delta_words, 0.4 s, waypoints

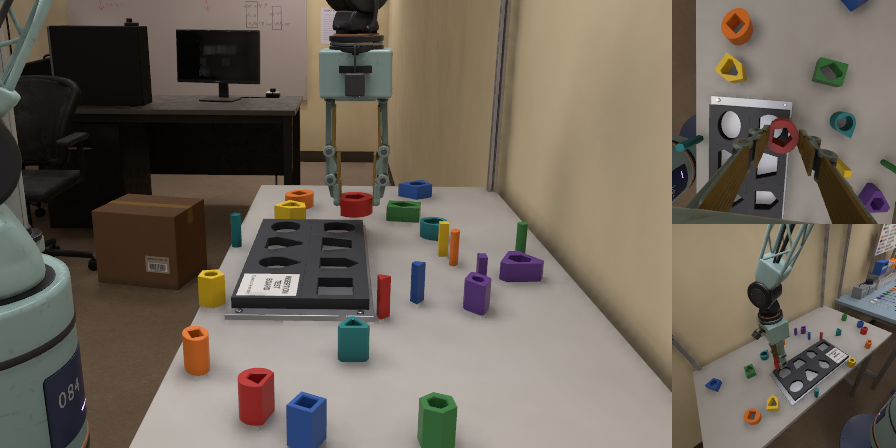R 39 287 1150, 2 100 1, 100 -2 -8, 54. Base. Camera 378, 0 29 96, 100 -1 0

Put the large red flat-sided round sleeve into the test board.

R left 30 down 16 near 1 ccw 4 tipleft 1 close 10
